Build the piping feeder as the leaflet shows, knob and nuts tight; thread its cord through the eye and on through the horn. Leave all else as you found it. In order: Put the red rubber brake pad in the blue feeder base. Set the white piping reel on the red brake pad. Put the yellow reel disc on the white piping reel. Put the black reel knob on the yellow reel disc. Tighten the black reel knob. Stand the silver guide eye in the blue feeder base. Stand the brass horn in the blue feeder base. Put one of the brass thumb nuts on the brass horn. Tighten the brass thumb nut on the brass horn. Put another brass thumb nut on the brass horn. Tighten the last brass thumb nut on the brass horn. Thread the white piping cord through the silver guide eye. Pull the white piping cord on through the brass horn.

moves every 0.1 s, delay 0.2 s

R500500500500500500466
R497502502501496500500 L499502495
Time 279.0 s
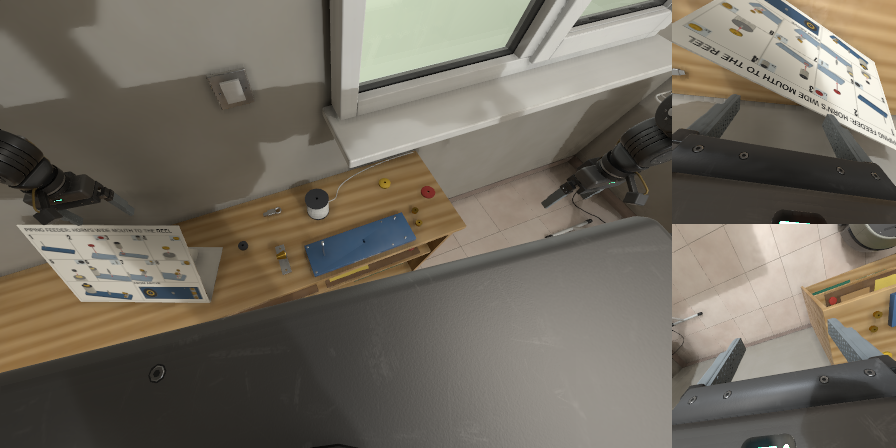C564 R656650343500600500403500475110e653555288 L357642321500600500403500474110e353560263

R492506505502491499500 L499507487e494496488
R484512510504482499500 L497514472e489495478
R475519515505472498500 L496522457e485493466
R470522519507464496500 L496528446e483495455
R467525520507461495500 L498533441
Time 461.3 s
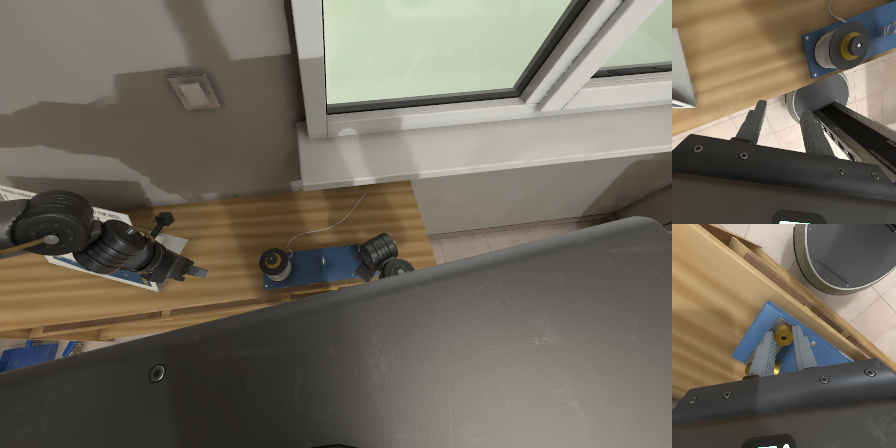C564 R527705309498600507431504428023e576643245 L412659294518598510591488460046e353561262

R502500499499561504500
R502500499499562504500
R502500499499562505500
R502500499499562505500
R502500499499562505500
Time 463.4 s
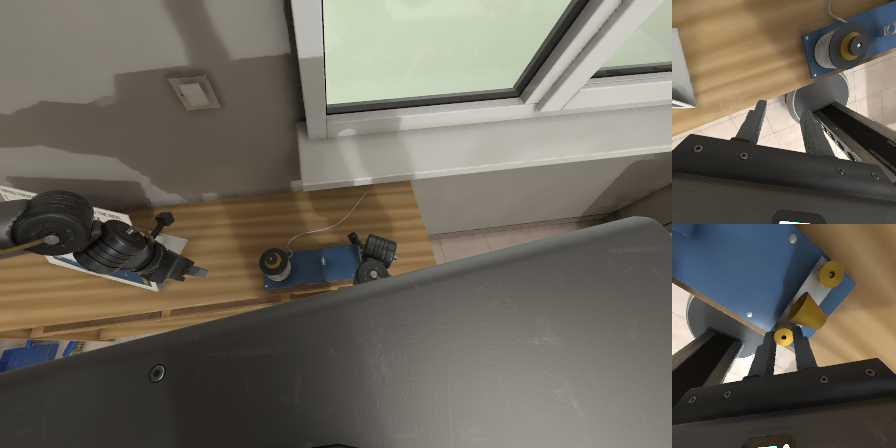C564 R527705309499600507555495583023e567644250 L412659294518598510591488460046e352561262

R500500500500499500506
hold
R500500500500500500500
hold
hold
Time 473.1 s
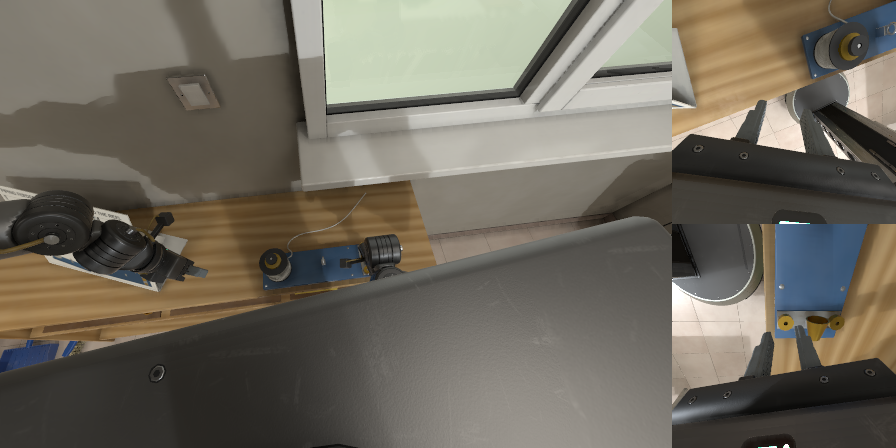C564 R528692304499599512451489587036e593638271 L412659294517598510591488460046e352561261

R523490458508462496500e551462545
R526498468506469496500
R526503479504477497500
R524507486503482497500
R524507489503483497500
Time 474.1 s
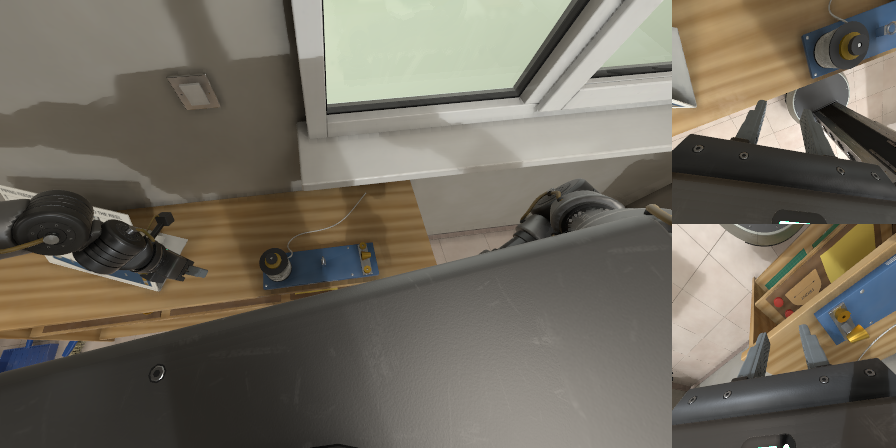C564 R555692293495596528404488524040e617604312 L412659293518598510591488460046e353561261

R523488518503488497500e530478484
R510493510502493498500e516490490
Re506496496
R500500502
R500500501
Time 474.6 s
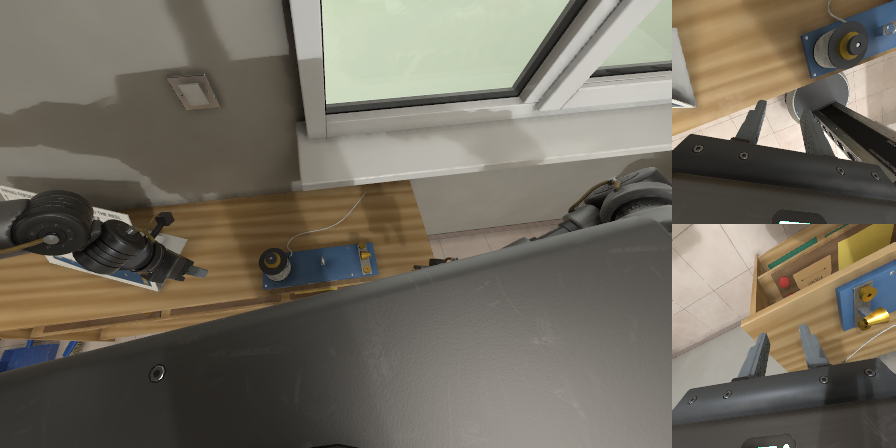C564 R565688301494595531401492506040e629595307 L412659294517598510591488460046e352561262

hold
B500500497
B500500486
B500500469
R501500500 L501500501 B500500451
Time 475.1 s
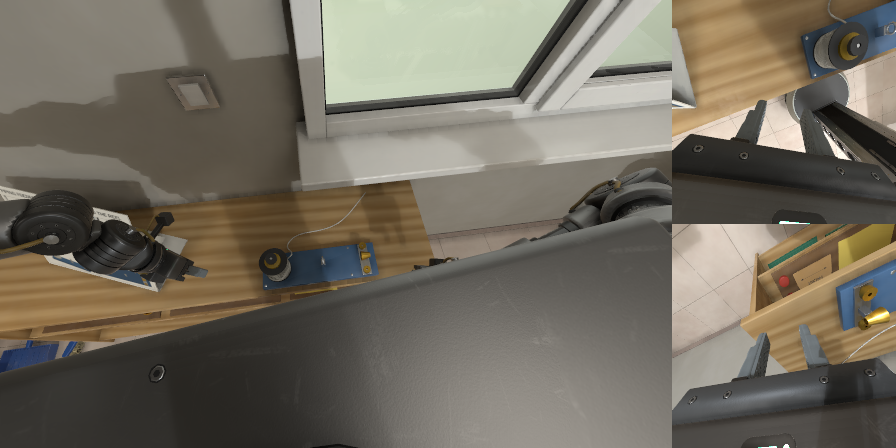C564 R565688301494595531401492506040e629595307 L412659294518598510591488460046e352561262

B500500439
B500500431
B500500428
R500500499 L500500500 B500500428
B500500435
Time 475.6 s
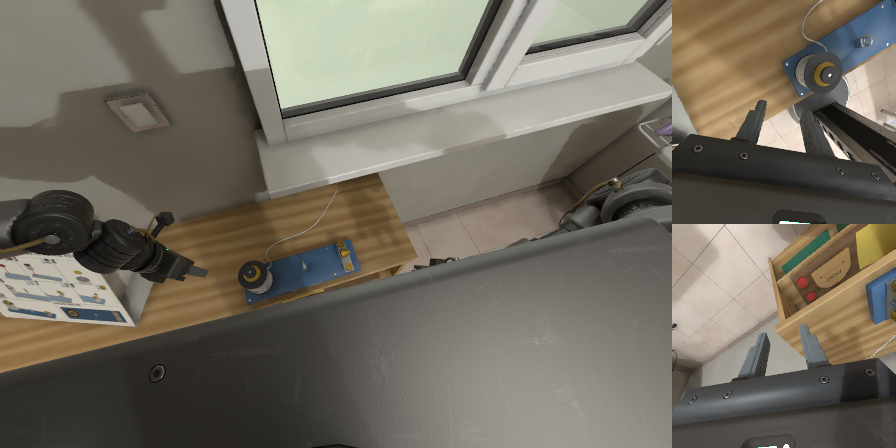C564 R565688301494595531401492506040e629595306 L412659294517598510591488460046e352561262

B500500447
B500500462
B500500479
R499499500 L499500499
R498499501 L498500498
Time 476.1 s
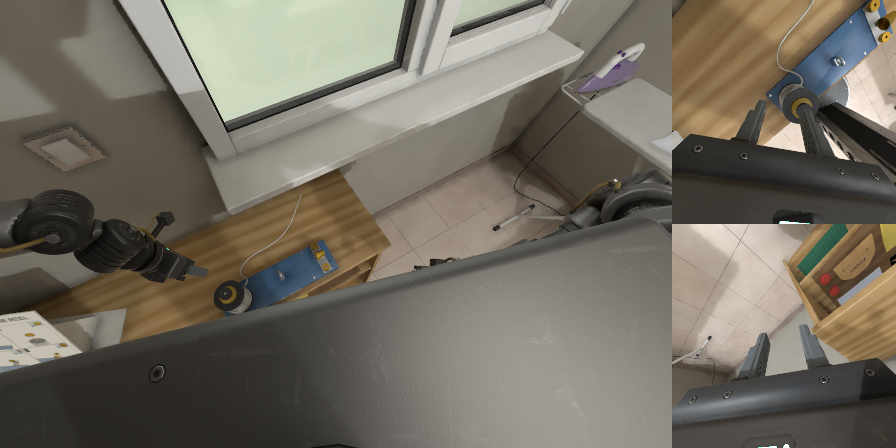C564 R565688301494595531401492506040e629595306 L412659294517598510591488460046e352561262

hold
hold
hold
L502501501500499500500
L505507504500495500500
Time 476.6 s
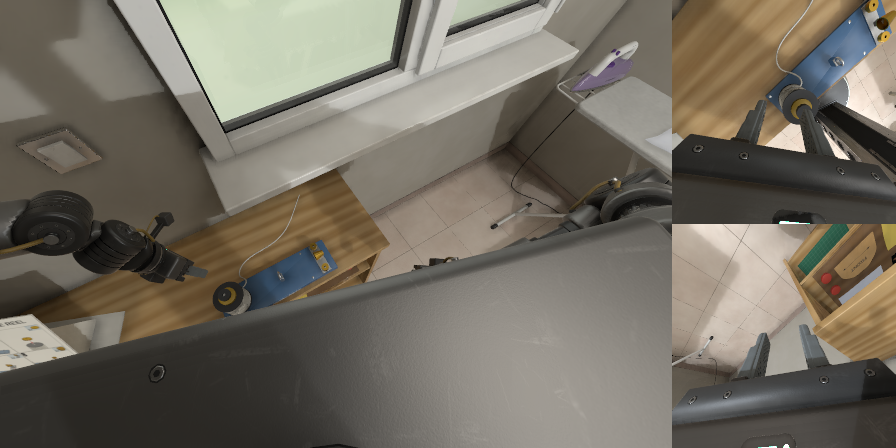C564 R565688301494595531401492506040e629595307 L412659294518598510591488460046e352561262

L510516508500488499500
L520529514500478498500
L528539519500469496500
L532542522500464495500
L532540522500462494500
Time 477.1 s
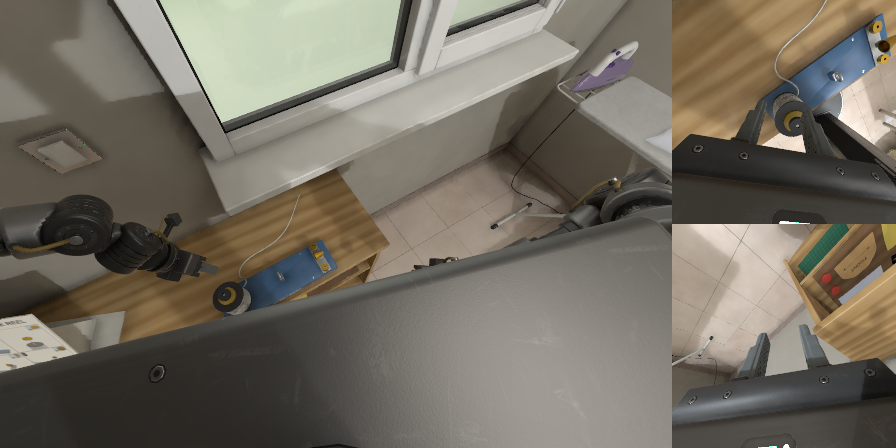C564 R565688301494595531401492506040e629595307 L419669298517598514598485483046e357569268

L531536521501461494500e525537516
L529532520501460493500e524536512
L527528520501460492500e522534507
L526526520501461490500e521534503
L525524521501462490500
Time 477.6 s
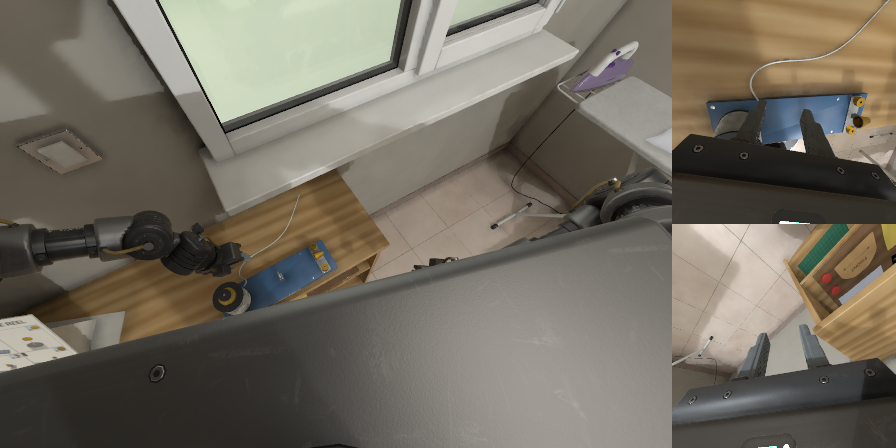C564 R565688301494595531401492506040e629595307 L432685308515596524587475543046e368587275

L524522522501462489500
L522520523502462488500
L521518523502462488500
L520516524502463487500
L519514525502463486500
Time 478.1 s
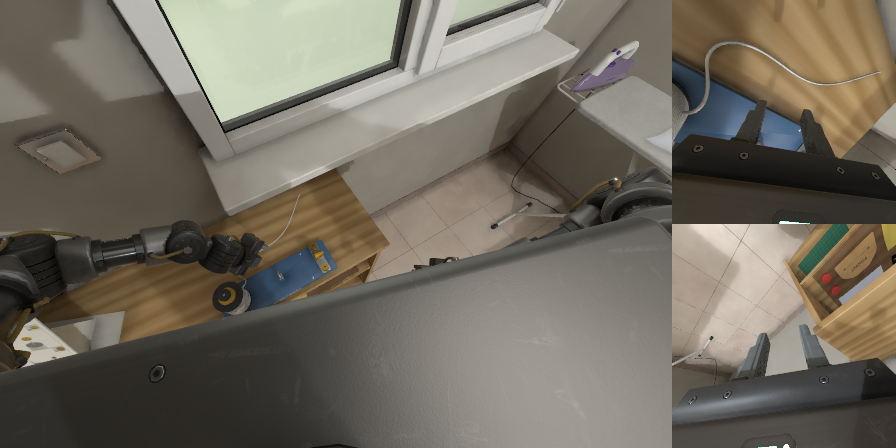C564 R565688301494595531401492506040e629595307 L443695319514593535541462583046e378602274

L518513526502464485500e521524494
L517512527502464484500
L516510530502464483500
L514509530502465483500
L514507532502465482500
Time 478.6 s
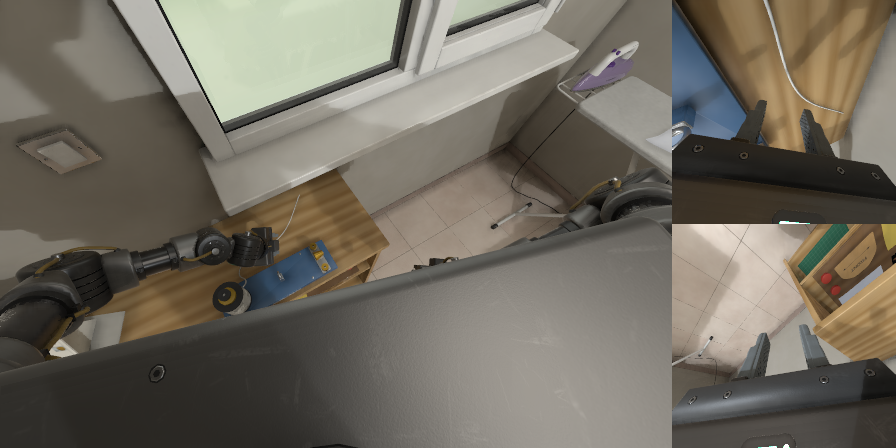C564 R565688301494595531401492506040e629595307 L451702331512588545479458588046e388614272

L512506533502466481500
L511505536503466480500e527517497
L510503537503467480500e529515500
L509502539503467479500e531514501
L508501540503468479500e533513502
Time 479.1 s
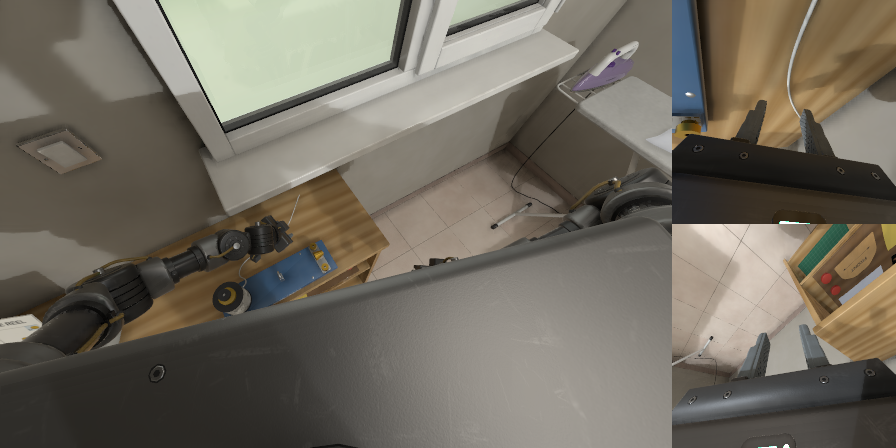C564 R565688301494595531401492506040e629595307 L456705347511583555425470559046e401623270

L506500539503470479500
L506499535503474482500
L504498527502481486500
L503498518502488491500
L500499509501494495500
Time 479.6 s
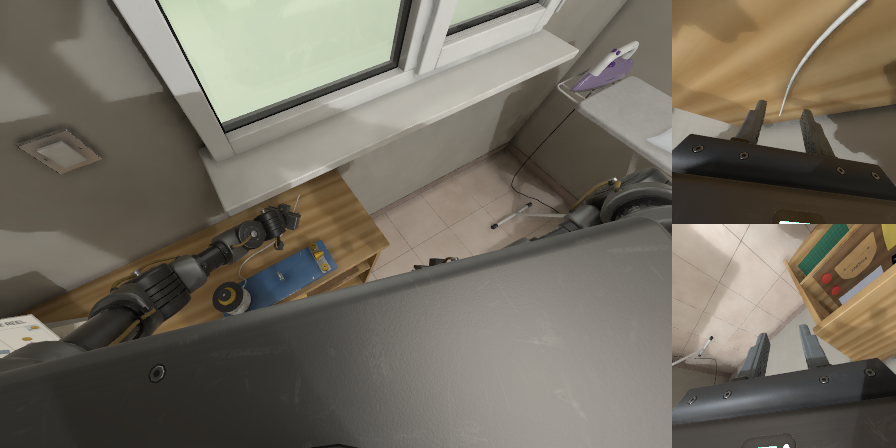C564 R565688301494595531401492506040e629595307 L459705364509578562402496519046e415627272

hold
hold
hold
L501506506501499501486
L502512512
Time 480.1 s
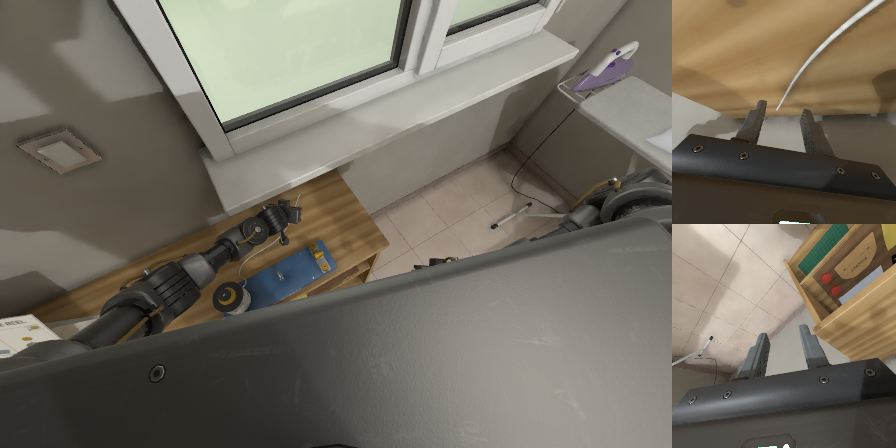C564 R565688301494595531401492506040e629595307 L459705366509577563401500513046e417627272

L504516517500498500500
L503514517
L502509512
L501505505
L500503500
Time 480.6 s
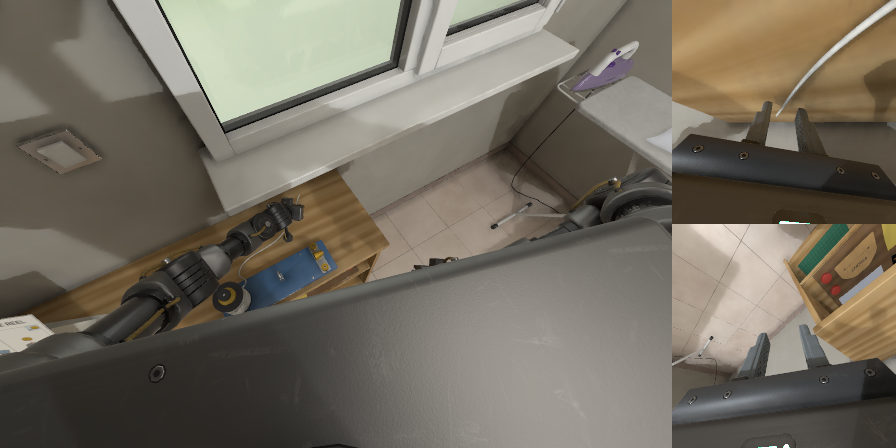C564 R565688301494595531401492506040e629595306 L460711372507577564401500511032e428625279

L499503499
L500503500
L500503500
hold
hold
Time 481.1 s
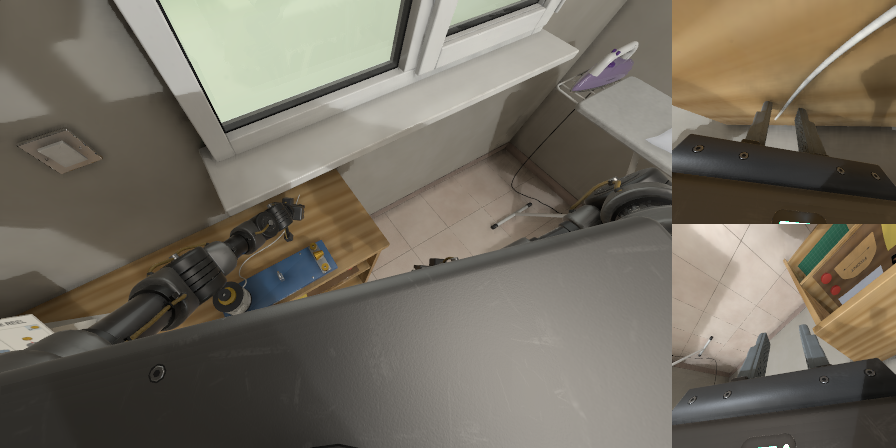C564 R565688301494595531401492506040e629595307 L460712373507577564401500511032e430625280

L500502500500500500468
hold
hold
hold
hold
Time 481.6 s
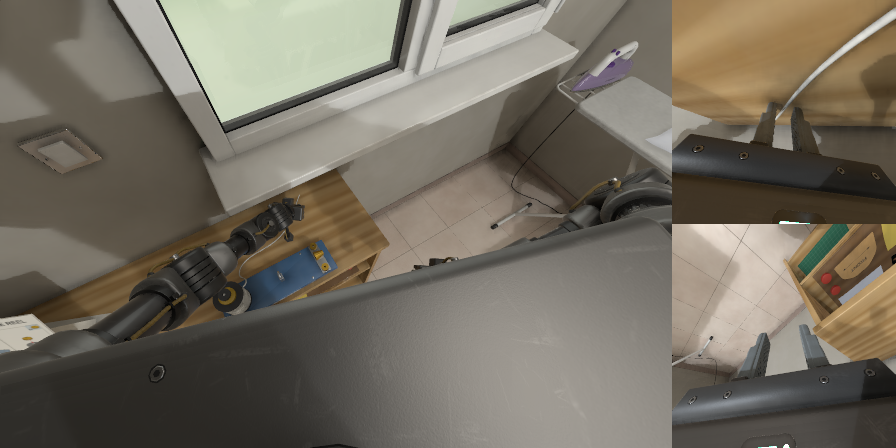C564 R565688301494595531401492506040e629595307 L460712372507576564401500511005e430625280

hold
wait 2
R492502499499494499500 L500494497500501500500
R483504498498487498500 L500486491500502501500
R468506496497476497500 L498481477501505503500
R457507494497468496500e458510535 L495481463501507505500e452508472
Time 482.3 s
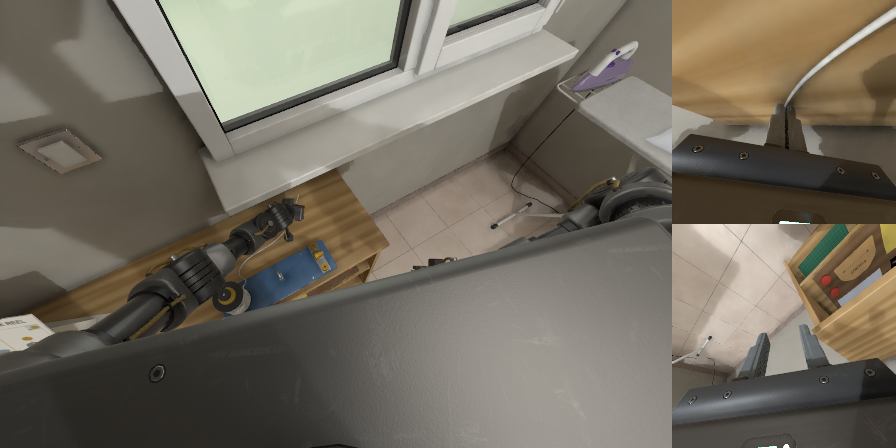C564 R562689301493595530400493499040e627596309 L460710371507577564401500512002e426626277

R451507493497462495500e447512540 L494481454501509506500e450506470
R450506495497459495500e441510540 L494480452501509506500e453502472
R451505497498459496500e441508535 L494478454501509506500
R451504499498458498500e442502532 L494477455501510507500
R451503500499458499500e445499528 L493474456502510507500
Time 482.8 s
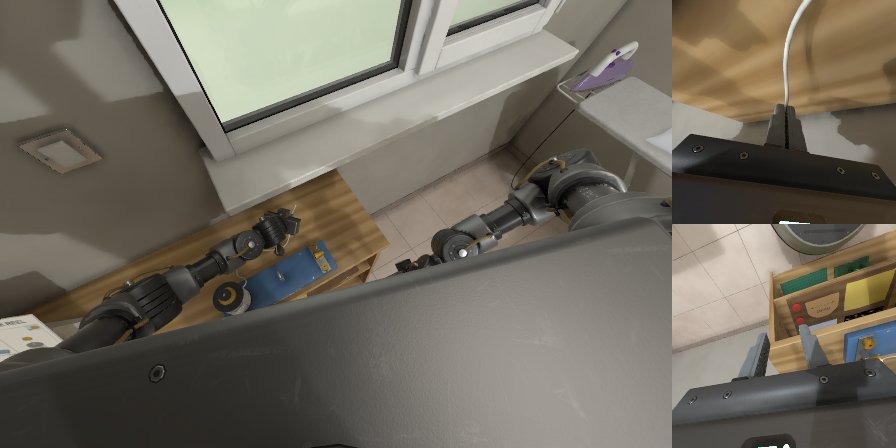C564 R541692298485597520417498445040e605601324 L458701352509576564403490524002e406628264

R450502501500458500500e448496524 L491473456502510508500
R449501502501459501500e451495520 L489473457502510508500
R448499503502459502500e453493517 L489474458501511508500
R448498505503459503500e455491515 L488476457501512508500
R448498506504459504500e456490513 L487478456502512508500
